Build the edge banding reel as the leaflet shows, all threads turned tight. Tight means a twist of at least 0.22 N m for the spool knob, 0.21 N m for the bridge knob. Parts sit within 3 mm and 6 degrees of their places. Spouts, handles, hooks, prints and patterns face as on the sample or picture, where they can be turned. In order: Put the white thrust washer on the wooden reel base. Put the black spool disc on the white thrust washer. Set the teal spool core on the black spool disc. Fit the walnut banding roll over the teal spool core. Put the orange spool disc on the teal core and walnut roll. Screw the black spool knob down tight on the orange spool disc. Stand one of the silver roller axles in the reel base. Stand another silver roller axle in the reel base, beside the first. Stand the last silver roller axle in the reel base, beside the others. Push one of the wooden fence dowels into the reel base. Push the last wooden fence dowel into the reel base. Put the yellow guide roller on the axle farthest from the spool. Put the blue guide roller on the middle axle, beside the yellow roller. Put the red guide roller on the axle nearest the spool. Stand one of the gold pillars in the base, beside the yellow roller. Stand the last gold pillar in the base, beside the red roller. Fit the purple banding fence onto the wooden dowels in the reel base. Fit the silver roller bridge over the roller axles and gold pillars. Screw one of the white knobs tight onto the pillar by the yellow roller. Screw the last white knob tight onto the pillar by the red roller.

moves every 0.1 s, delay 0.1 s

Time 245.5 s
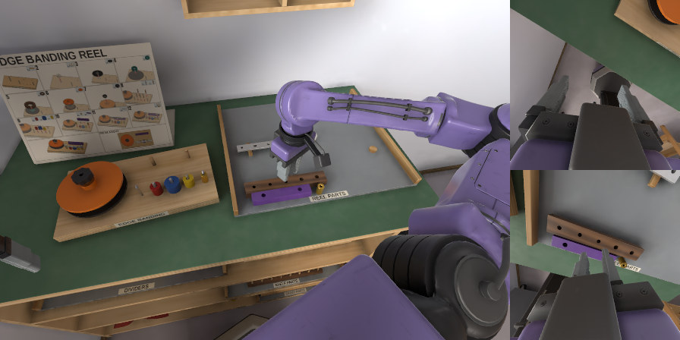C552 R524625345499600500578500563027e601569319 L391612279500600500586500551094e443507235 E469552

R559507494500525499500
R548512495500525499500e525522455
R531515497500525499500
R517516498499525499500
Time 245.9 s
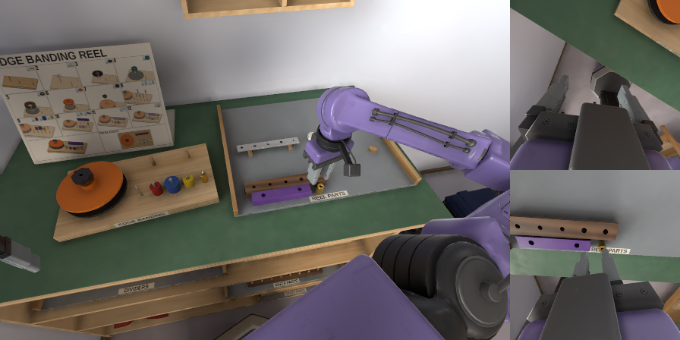C552 R542628343499600500592501538027e614580302 L391612279500600500586500551094e443507235 E469552

R507511499500518499500
hold
R501502500
hold
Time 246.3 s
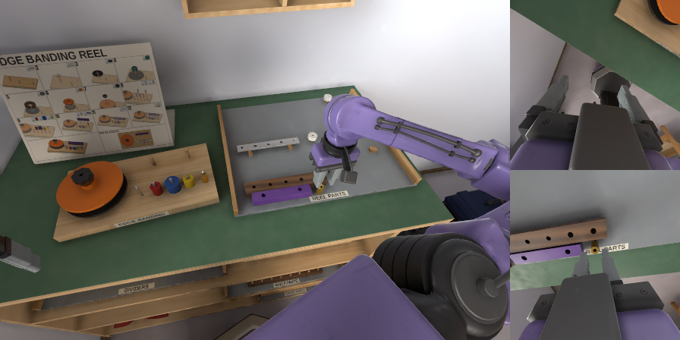C552 R545631342500600500598500520027e616581297 L392612279500600500586500551094e443507235 E469552

hold
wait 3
R499507500
R499513501
R499518501
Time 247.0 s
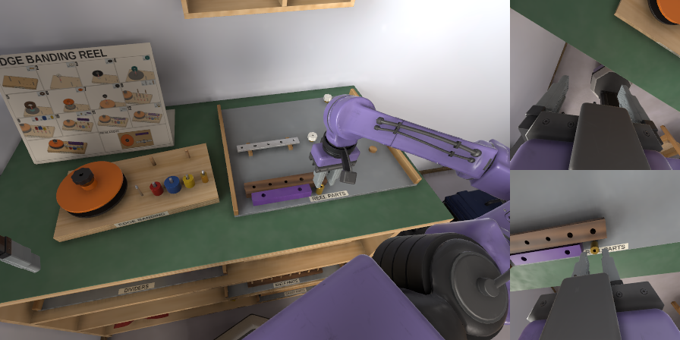C552 R545632342500600500598500520027e616581297 L392612279500600500586500551094e443507235 E469552

R500519501
R500517500
R500514500
R500509500
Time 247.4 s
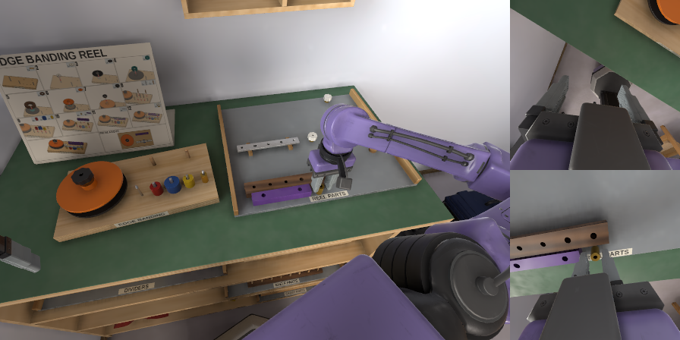C552 R545638342500600500598500520027e616581298 L392612279500600500586500551094e443507235 E469552

hold
hold
R500500500500500500473
hold
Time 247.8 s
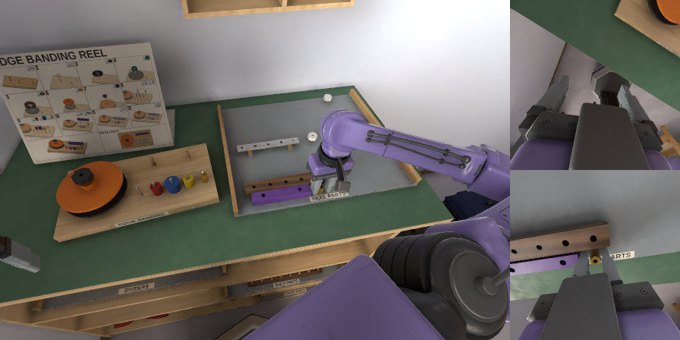C552 R545640343500600500598500520027e616581298 L392612279500600500586500551094e443507235 E469552

hold
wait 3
R500489500
R498478500
R491469499500497500500
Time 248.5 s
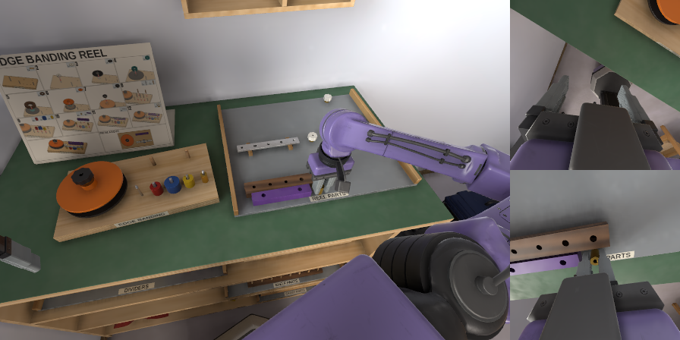C552 R545640343500600500598500520017e616581298 L392612279500600500586500551094e443507235 E469552

R480467499500493500500
R462472498500487500500
R446479497499483500500
R434485497499481500500
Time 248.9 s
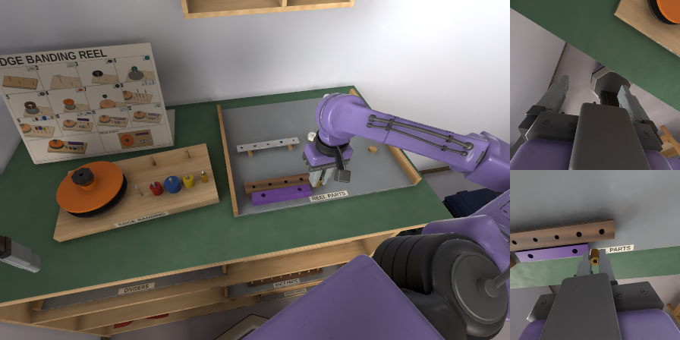C552 R539630343500600501596500526017e613578303 L391612279500600500586500551094e443507235 E469552

R428488497500480500500
R426490496500479501500
R426491495500479501500
R426491496500479501500e436476540
